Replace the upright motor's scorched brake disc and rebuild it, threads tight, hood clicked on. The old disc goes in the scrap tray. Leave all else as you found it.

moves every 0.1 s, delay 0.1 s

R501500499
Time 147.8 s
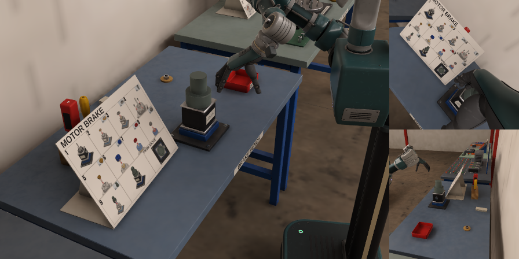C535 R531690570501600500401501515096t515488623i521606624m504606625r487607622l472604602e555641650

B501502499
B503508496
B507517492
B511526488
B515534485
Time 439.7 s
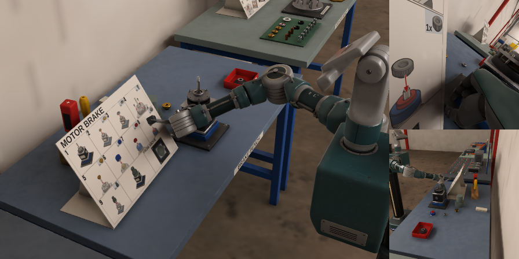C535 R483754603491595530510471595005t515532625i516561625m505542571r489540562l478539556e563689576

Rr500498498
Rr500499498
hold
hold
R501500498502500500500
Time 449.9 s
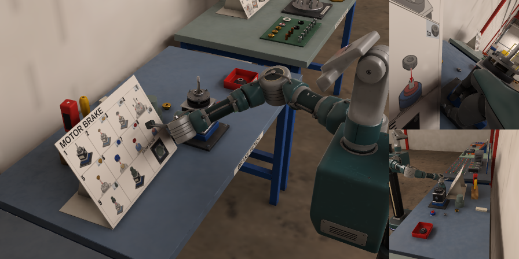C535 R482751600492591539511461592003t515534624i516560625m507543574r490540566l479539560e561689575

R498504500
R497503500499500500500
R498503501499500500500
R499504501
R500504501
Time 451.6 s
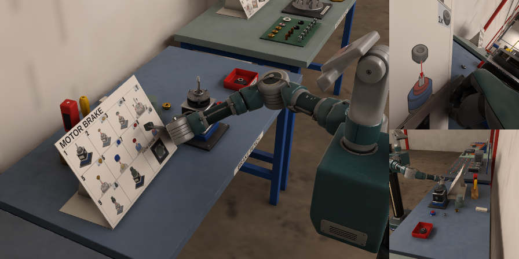C535 R481756602491593537511464593003t515534624i516560625m507543574r490540566l479539560e560692574

R501501500
R501501500
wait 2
Ri500499500
Rt500504500i500495500
hold
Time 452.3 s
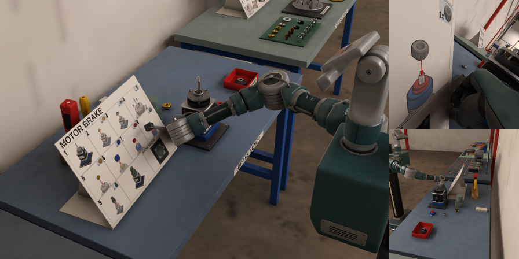C535 R481757603491593537511464593003t515534624i516560625m507543574r490540566l479539560e561693574

Rt500501500i500499500
Rt500502500i500497499m500500499r500500499l500500499
Ri500499500m500500501r501500500
Ri500497499m499500500r500500499
Rm500500499r500500498l501500499
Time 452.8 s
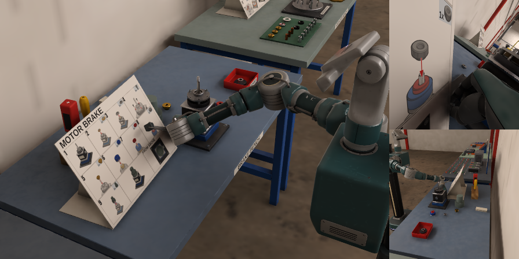C535 R481757603491593537511464593000t515537624i516555625m507543573r490540566l478539559e561693574

Rt500502499i500497499m500500497l501501498
Ri500498500r500501498
Rm500500498
Rl500500499
R501499498r500500499
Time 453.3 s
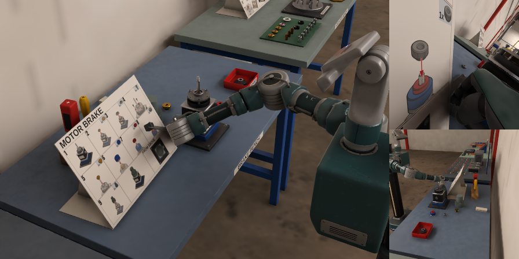C535 R481757603491593537511464593000t515538624i516553625m506543571r490541563l479540557e561693574

R503500497
R505500496
R506500496
R506500496
R507500495
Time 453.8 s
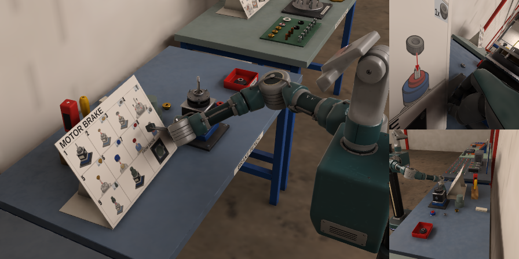C535 R482757602491593537511464593000t515538624i516553625m506544571r490541562l479540556e562693575

R508500494
R508500495i500498499
R507500495e503497502
R507500495
R508500495
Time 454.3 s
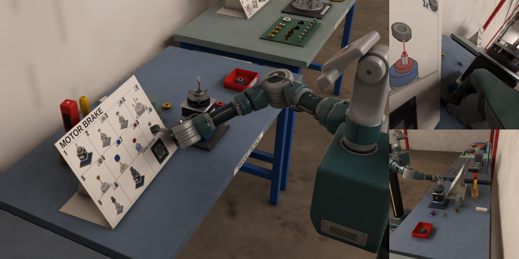C535 R486757600491593537511464593000t515538624i517553625m506544571r490541562l479540556e564692576

R508500495t500501500
R508500495
R508500496
R507499496
R507500495
